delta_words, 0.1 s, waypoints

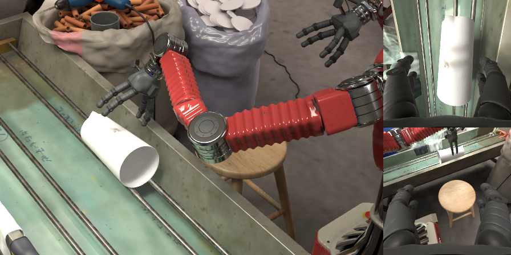R 370 939 1604, -80 51 -32, -30 12 95, 126, tips 18 -74 147, 18 74 147, -18 74 147, -18 -74 147. L -176 1077 1462, -57 81 -17, 67 57 46, 126, tips 18 74 147, 18 -74 147, -18 -74 147, -18 74 147. Camera 1716, 1 61 79, 100 -2 0

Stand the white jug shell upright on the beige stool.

R up 1 tipaway 0 L left 22 down 64 near 2 tipnear 3 ccw 3 tipright 2
